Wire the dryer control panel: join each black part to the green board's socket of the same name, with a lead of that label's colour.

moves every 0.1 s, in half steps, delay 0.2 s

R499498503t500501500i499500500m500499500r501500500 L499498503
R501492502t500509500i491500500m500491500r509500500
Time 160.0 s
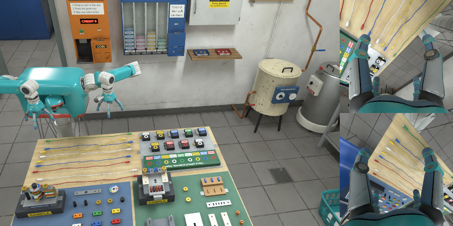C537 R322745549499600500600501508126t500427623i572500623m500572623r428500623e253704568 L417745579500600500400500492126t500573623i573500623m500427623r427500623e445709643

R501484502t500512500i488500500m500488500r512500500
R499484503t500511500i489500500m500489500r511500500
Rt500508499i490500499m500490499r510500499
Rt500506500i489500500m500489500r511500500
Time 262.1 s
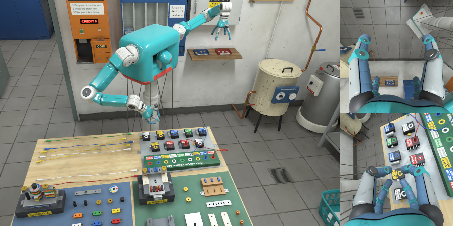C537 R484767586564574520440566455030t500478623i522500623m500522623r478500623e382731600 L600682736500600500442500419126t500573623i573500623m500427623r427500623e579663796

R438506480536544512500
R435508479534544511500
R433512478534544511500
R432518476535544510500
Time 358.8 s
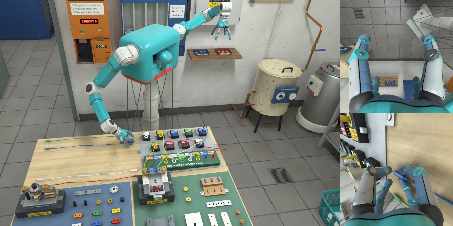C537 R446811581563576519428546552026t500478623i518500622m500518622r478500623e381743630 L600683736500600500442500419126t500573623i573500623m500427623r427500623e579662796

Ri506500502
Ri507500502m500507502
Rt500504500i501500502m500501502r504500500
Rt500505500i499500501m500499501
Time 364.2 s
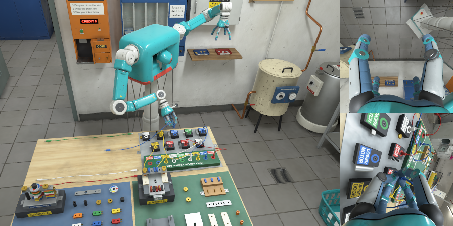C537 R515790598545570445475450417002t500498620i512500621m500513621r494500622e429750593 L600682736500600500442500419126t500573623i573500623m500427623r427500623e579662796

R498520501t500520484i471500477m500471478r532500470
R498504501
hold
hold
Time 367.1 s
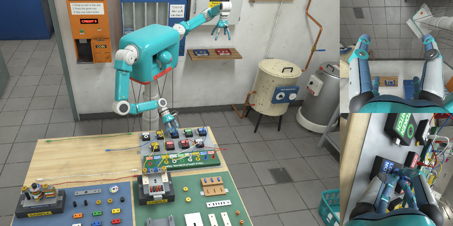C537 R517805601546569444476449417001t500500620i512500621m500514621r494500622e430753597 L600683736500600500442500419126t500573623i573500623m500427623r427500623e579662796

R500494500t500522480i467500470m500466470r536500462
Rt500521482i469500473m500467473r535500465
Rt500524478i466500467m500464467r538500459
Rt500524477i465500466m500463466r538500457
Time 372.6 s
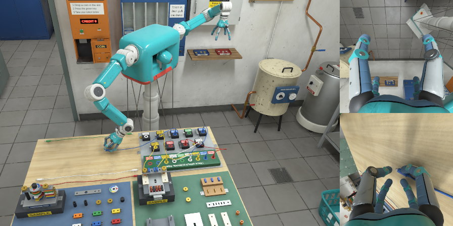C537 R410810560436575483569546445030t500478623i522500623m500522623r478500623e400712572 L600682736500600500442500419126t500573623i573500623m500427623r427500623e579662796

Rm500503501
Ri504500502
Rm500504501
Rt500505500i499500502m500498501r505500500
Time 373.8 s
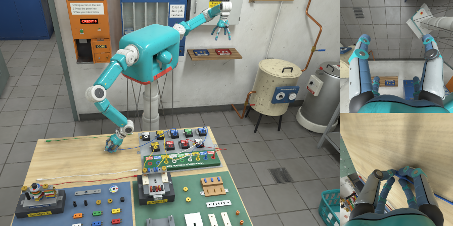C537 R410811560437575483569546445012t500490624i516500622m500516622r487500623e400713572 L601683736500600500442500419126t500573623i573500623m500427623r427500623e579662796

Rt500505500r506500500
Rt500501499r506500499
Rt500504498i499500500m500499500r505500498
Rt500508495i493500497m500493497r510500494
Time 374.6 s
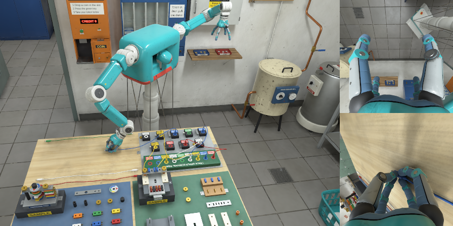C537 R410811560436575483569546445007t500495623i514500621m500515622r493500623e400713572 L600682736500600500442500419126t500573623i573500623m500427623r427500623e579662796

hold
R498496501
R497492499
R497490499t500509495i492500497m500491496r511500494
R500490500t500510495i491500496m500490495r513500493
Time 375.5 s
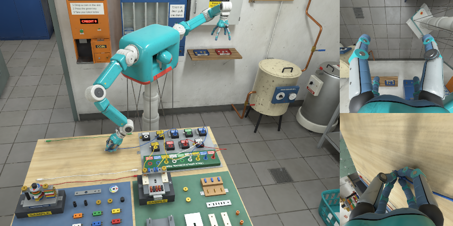C537 R410810560437575483569546445005t500496623i513500622m500515622r493500623e401711571 L600682736500600500442500419126t500573623i573500623m500427623r427500623e579662796

Rt500513492i486500492m500484491r519500488
R498498501t500514491i485501491m500483490r520500486
Rt500514490i484501490m499481489r521500485
Rt500515490i483501490r523500484
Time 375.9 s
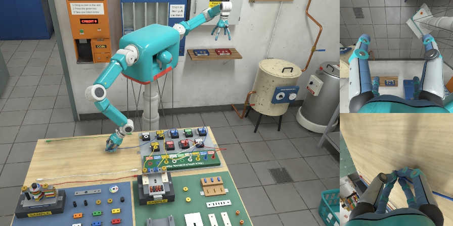C537 R410809560437575483569546445004t500497623i513500621m500514622r493500623e400711571 L600682736500600500442500419126t500573623i573500623m500427623r427500623e579662796

Rt500516489i482501489m499480488r523500483
Rt500516489i481501488m499479487r524500482
Rt500517488i480501487m499478486r525500481
Rt500517487i479501486m499477485r526500480
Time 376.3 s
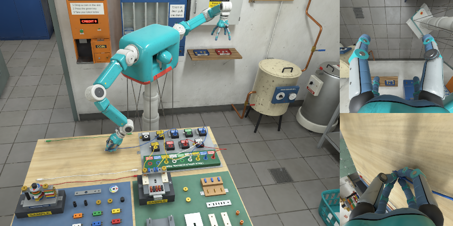C537 R410809560436575483569546445003t500498622i513500621m500514621r493500623e400711571 L600682736500600500442500419126t500573623i573500623m500427623r427500623e579662796

Rt500518487i478501485m499476484r527500479
Rt500519486i477501484m499475483r528500477
Rt500519486i476501483m499474482r529500476
Rt500519485i475501482m499473481r530500475
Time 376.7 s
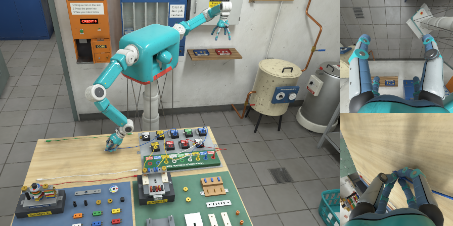C537 R410809560436575483569546445002t500498622i512500621m500514621r493500623e400711571 L600682736500600500442500419126t500573623i573500623m500427623r427500623e579662796

Rt500520484i474501481m499472480r531500474
Ri473501480m499471479r532500473
Rt500521483i472501479m499470478r533500471
Rt500522482i472501478m499469476r533500470
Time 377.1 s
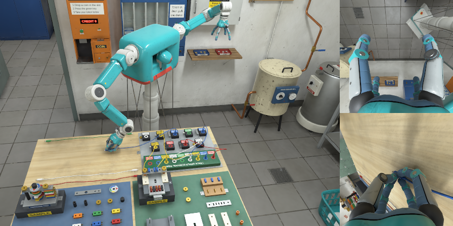C537 R410809560436575483569546445002t500499621i512500621m500514621r493500623e400711571 L600682736500600500442500419126t500573623i573500623m500427623r427500623e579662796

Ri472501478m499469476
Ri472501478m499469476
Ri472501478m499469476
Ri472501478m499469476
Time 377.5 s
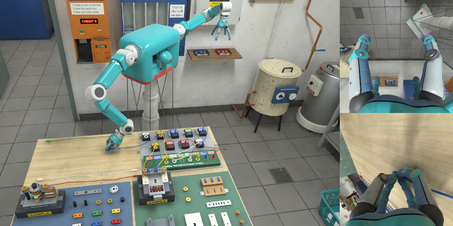C537 R410809560436575483569546445001t500499621i512500621m500514621r493500623e400711571 L600682736500600500442500419126t500573623i573500623m500427623r427500623e579662796

Ri472501478m499469476
Ri472501478m499469476
Ri472501478m499469476
Ri472502478m499469476
Ri472502478m499469476
Ri472502478m498469476
Ri472502478m498469476
Ri472502478m498469476
Ri472502478m498469476
Ri472502478m498469476
Ri472502478m498469476
Ri472502478m498469476
Ri472502478m498469476
Ri472502478m498469476
Rt500515489i480502487m498478486r524500482
R500502500t500504498i495500498m500494498r506500497
R500504500t500499500i501500500m500501500r499500500
R498498501t500498500i502500500m500502500r498500500
R498492501t500497499i503500499m500503499r498500499
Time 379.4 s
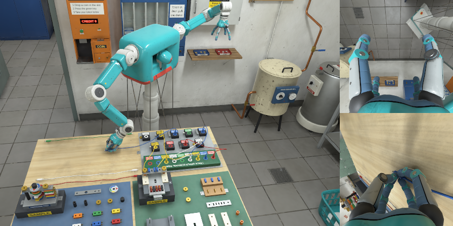C537 R410810560436575483569546445004t500498622i513500622m500515622r491500624e401711571 L600682736500600500442500419126t500573623i573500623m500427623r427500623e579662796

R497492499t500494500i505500500m500505500r495500499
R497492499t500484501i513500501m500513501r489500500
R497494502t500485501m500511501r490500500
R497498502t500489501i506500501m500506501
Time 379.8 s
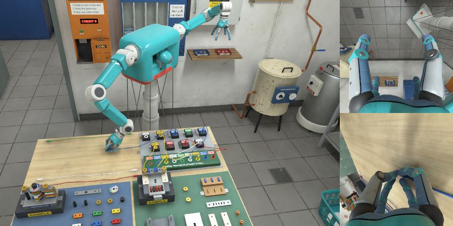C537 R409809560436575483569546445017t500490622i519500622m500521622r486500623e400710571 L600682736500600500442500419126t500573623i573500623m500427623r427500623e579662796

Rt500495500i499500500m500499500r496500500
R500498500i496500500m500495500
Rt500499500m500494500
hold
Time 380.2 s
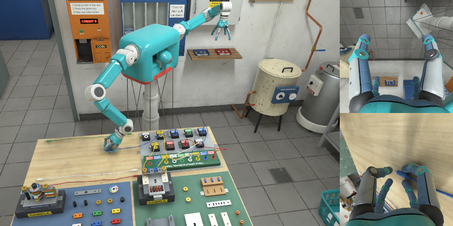C537 R409809560436575483569546445033t500479623i524500623m500526623r479500623e400710571 L600682736500600500442500419126t500573623i573500623m500427623r427500623e579662796

R500500500
R500506500m500499500
R498510501
R498508501
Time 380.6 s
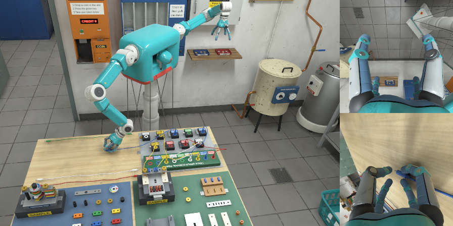C537 R409810560436575483569546445029t500479623i522500623m500522623r478500623e400711571 L600682736500600500442500419126t500573623i573500623m500427623r427500623e579662796

R498506501
R498506501i501500501
Ri502500502m500502501
Ri503500502m500503502
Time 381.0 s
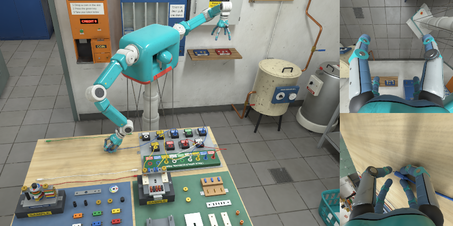C537 R409811560436575483569546445027t500479623i519500622m500519622r478500623e401712571 L601683736500600500442500419126t500573623i573500623m500427623r427500623e579662796

Ri504500502m500504502
Rt500505500i498500501m500498501r505500500
Rm500497501
Ri497500501m500497501r505500500
Rt500505500i497500501m500497501r505500500
Ri502500501m500502501r505500500
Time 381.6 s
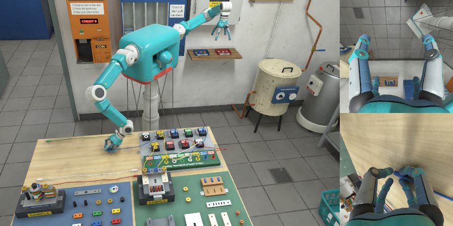C537 R409811560437576483569546445019t500483623i516500622m500516623r482500623e401712571 L601683736500600500442500419126t500573623i573500623m500427623r427500623e579662796

Rt500505500r505500500
Rt500505500i503500500m500503500r506500500
Rt500505500r506500499
Rt500505500r506500500
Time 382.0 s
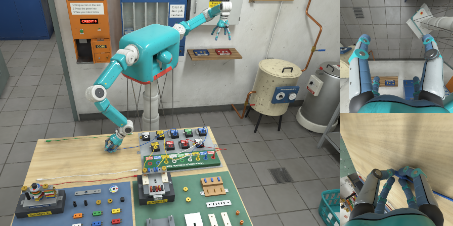C537 R409811560437575483569546445014t500489623i516500622m500516623r488500624e401712571 L600683736500600500442500419126t500573623i573500623m500427623r427500623e579662796

Rt500505500r506500500
Rt500505500r505500500
Rt500503499i499500500m500499500r504500498
Rt500516488i480500488m500479488r524500482
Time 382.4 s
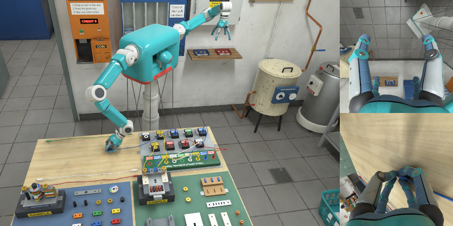C537 R409811560437575483569546445010t500493624i516500622m500516622r492500624e401712571 L601683736500600500442500419126t500573623i573500623m500427623r427500623e579662796

Rt500526477i465500473m500465472r537500463
Rt500531470i461500462m500460461r541500451
Rt500528473m500462463r540500452
Rm500462462
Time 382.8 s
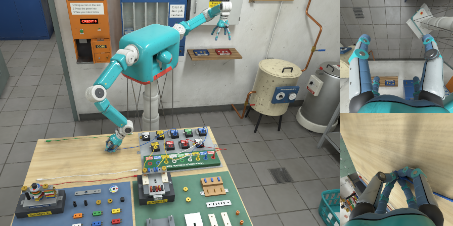C537 R409811560436575483569546445002t500498620i513500621m500513621r494500623e401712571 L601682736500600500442500419126t500573623i573500623m500427623r427500623e579662796

hold
Rt500526475
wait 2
R503476501
R504444500500500496500
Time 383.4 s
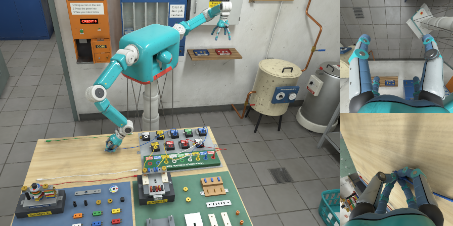C537 R409811560436575483569546445001t500498620i513500621m500513621r494500622e401712571 L600683736500600500442500419126t500573623i573500623m500427623r427500623e579662796

R512412493495506487500t500524477i464500466m500464466r538500457
R526394490494514476500t500520483i469500475m500469474r534500467
R544398485489522465500m500469475
R559416479486528455500t500523480i466500470m500466470r536500462
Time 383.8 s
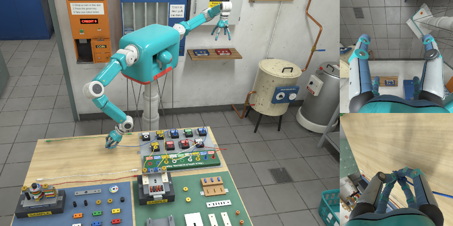C537 R412797559441579483571540441001t500498620i513500621m500513621r494500622e396695569 L600682736500600500442500419126t500573623i573500623m500427623r427500623e579662796

R569438475484530451500t500522481i467500471m500467471r536500463
R574456472484530451500t500519484i470500476m500470476r533500469
R578470472484528451500t500519485i471500477m500471477r532500470
R578482472484528451500
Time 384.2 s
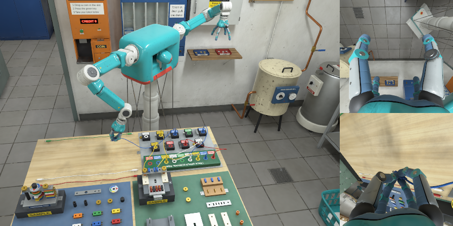C537 R426781554467593483565509424001t500498620i513500621m500513621r494500622e394677570 L600682736500600500442500419126t500573623i573500623m500427623r427500623e579662796

R578490472486528450500
R580494471484528451500
R580498471484530451500
R583502472484530451500
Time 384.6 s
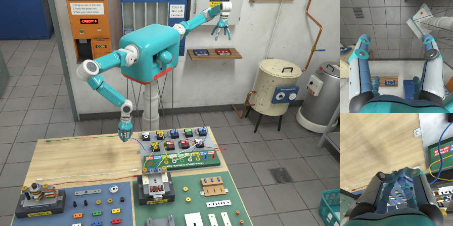C537 R444778548499597476545479413001t500498620i513500621m500513621r494500623e394676570 L600682736500600500442500419126t500573623i573500623m500427623r427500623e579662796

R585506471484528451500t500520483i469500475m500469475r534500467
R589510471483528450500e500580500
R594520468483530450500
R598530466484530451500t500523480i466500470m500466470r537500462
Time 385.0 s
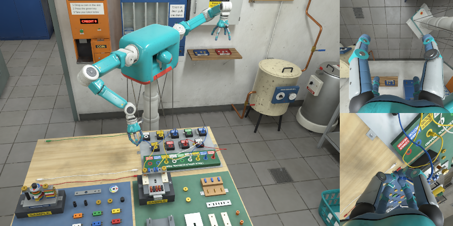C537 R464779541527588462513457410001t500498620i513500621m500513621r494500622e394689570 L600682736500600500442500419126t500573623i573500623m500427623r427500623e579662796

R588552469487524461500t500525477i464500465m500463465r539500456
R574570472490516474500t500526475i462500462m500462462r540500453
R548568483495508487500e543592524
R520556495e529550516
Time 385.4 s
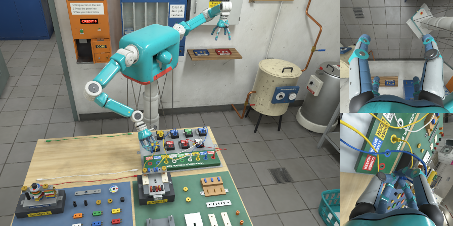C537 R485789534544572447480450416001t500498620i513500621m500513621r494500622e400719575 L600682736500600500442500419126t500573623i573500623m500427623r427500623e579662796

R504530500t500524478i464500466m500464466r538500457
Rt500520484i469500475m500469475r534500468
Rt500518485i471500477m500471477r532500470
hold
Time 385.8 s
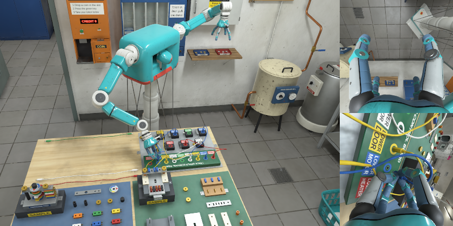C537 R490798532546570445477449417001t500498620i513500621m500513621r494500622e404726577 L600682736500600500442500419126t500573623i573500623m500427623r427500623e579662796

hold
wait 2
R497496499
hold
hold
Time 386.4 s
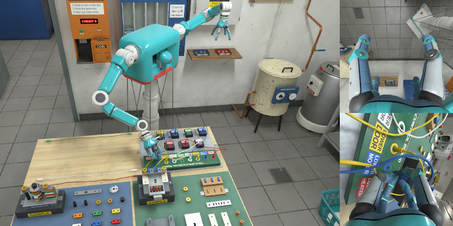C537 R490798532545570445477449417001t500498620i513500621m500513621r494500622e404726577 L600682736500600500442500419126t500573623i573500623m500427623r427500623e579662796

hold
hold
R504506507
R507514512
R505516509
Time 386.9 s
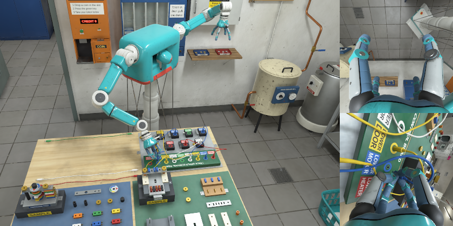C537 R490799532545570445477449417001t500498620i513500621m500513621r494500622e404726577 L600682736500600500442500419126t500573623i573500623m500427623r427500623e579662796

R499514503
R499510503
R500508500
R500508500
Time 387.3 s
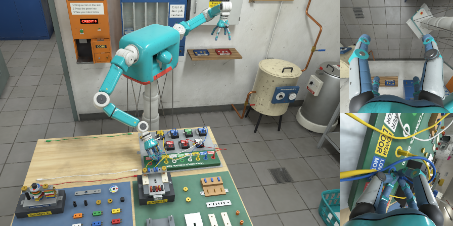C537 R490802534546570445477449417001t500498620i513500621m500513621r494500623e405729579 L600682736500600500442500419126t500573623i573500623m500427623r427500623e579662796

R498510501t500521482i468500472m500467472r535500464
Rt500523479i465500468m500464468r538500459
Rt500526475i462500462m500462462r540500453
hold
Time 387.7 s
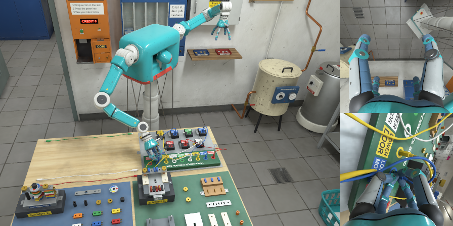C537 R491803533546569444477449417001t500498620i513500621m500513621r494500622e406730580 L600682736500600500442500419126t500573623i573500623m500427623r427500623e579662796

hold
hold
R500510500
R500518500
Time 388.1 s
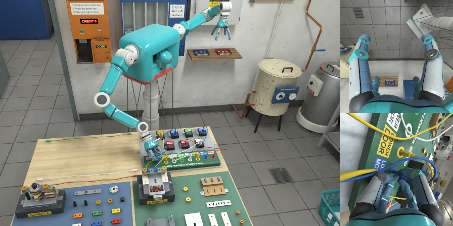C537 R490803534546569444477449417001t500499620i513500621m500513621r494500622e406730580 L600682736500600500442500419126t500573623i573500623m500427623r427500623e579662796

R498522501
R498526501
R500524500
hold
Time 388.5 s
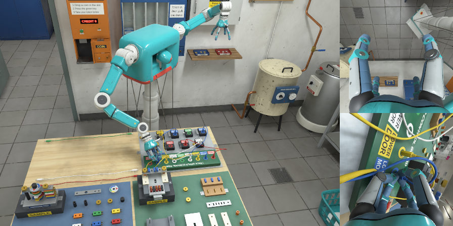C537 R491805533546569444477448418001t500499619i513500621m500513621r494500622e406732581 L600682736500600500442500419126t500573623i573500623m500427623r427500623e579662796

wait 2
R499512503
R499504503
R499500503
R499494503
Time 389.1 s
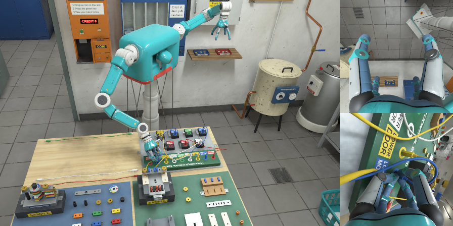C537 R491805533546569444477449418001t500499619i513500621m500513621r494500622e406732580 L600683736500600500442500419126t500573623i573500623m500427623r427500623e579662796

hold
hold
hold
Rt500522479i465500467m500464466r537500459
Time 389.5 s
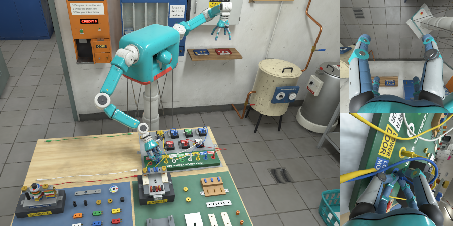C537 R491805533545570445477449417001t500499620i512500621m500513621r494500622e406731580 L600682736500600500442500419126t500573623i573500623m500427623r427500623e579662796

R498496501t500507492i479500485m500478484r521500481
Rt500488502i500500499m500500499r495500498
R499496503t500480504i509500502m500509502r484500501
R498494501i510500503m500510503
R498488501i510500502m500509502r487500502
R490474510t500493502i505500501m500504501r490500502e484482493
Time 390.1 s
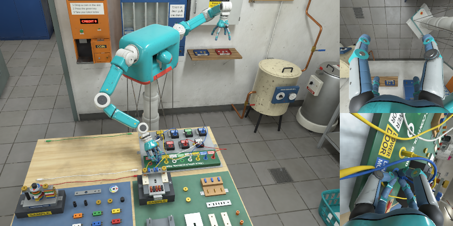C537 R491804534546570445477449417017t500486621i517500622m500517622r488500621e406731580 L600682736500600500442500419126t500573623i573500623m500427623r427500623e579662796

R480454522t500495501i501500500m500501500r493500501e470468492
R475426532502504499500t500499501i499500500m500499500r499500501e456448490
R470406540507508496500t500501500r501500500e452434488
R466416551521518493500i499500500r503500500
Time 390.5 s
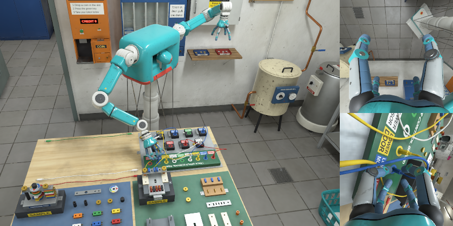C537 R488797537545570445476449417033t500477623i523500623m500523624r476500623e399724578 L601682736500600500442500419126t500573623i573500623m500427623r427500623e579662796

R466436558535530489500
R465456561541538487500
R463472562541538487500
R461482558539538487500e468474513
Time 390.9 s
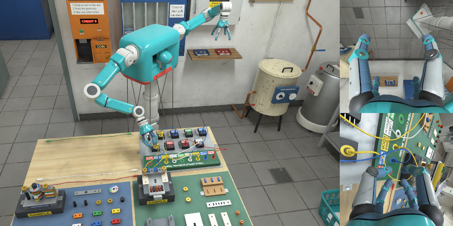C537 R480780549541577451459468415030t500478624i522500623m500522624r478500623e390712578 L600682736500600500442500419126t500573623i573500623m500427623r427500623e579662796

R463486557541538487500
R465490556541538487500e465490527
R466492553541538487500e457520549
R465492552541536487500e453532563
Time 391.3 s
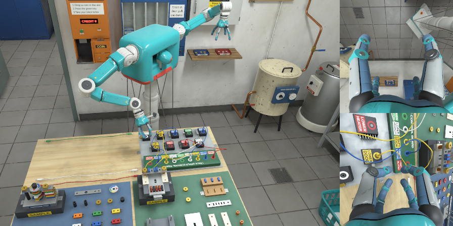C537 R472777562537586465433499426030t500478624i522500623m500522624r479500623e383707582 L600682736500600500442500419126t500573623i573500623m500427623r427500623e579662796

R464494550541538487500e455536571
R466496549541538487500e461522565
R466496549541536487500e461504558
R465496547541536487500e462500560
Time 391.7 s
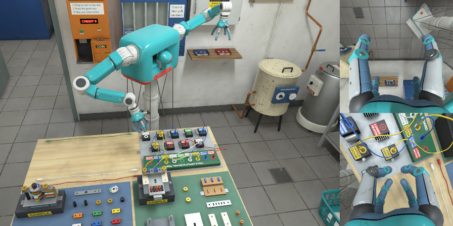C537 R464776574538591482416526453030t500478624i522500623m500522624r479500623e373713596 L600682736500600500442500419126t500573623i573500623m500427623r427500623e579662796

R463498548541538487500e466516579
R462500551541538487500e467514585
R460504552541538487500e469500579
R459506550539538487500
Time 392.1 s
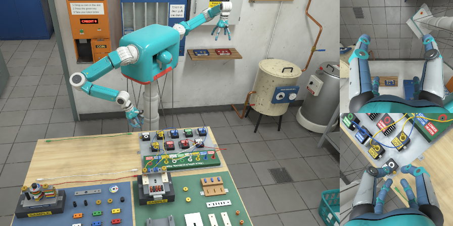C537 R457776585545589499411545490030t500478624i522500623m500522624r479500623e365715613 L600682736500600500442500419126t500573623i573500623m500427623r427500623e579662796

R458510551539538487500
R456520557541536487500
R454530558541536487500
R457546554531528490500
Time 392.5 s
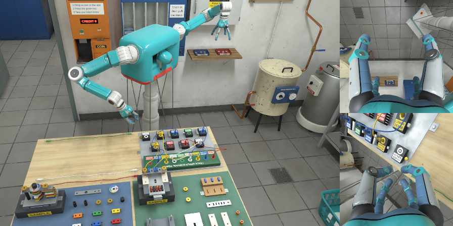C537 R448778597555583511419550530030t500478624i522500623m500522624r479500623e359712631 L600682736500600500442500419126t500573623i573500623m500427623r427500623e579662796

R463562548521520493500
R476562532511510496500
R490550515
R497528504
